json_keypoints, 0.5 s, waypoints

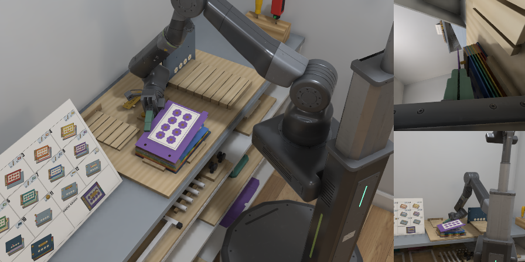R 308 429 874, -82 54 -20, 11 -19 -97, 1. Base. Camera -764 841 1961, 63 -35 -69, -49 -87 -1
{"arm": {"points": [405.6, 364.4, 898.1, 306.4, 431.4, 884.4, 308.7, 427.3, 863.9]}, "base": [0.0, 0.0, 0.000]}

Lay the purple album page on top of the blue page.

{"arm": {"points": [406.0, 364.2, 891.9, 306.9, 431.1, 877.7, 309.0, 427.2, 858.2]}, "base": [0.0, 0.1, 0.000]}
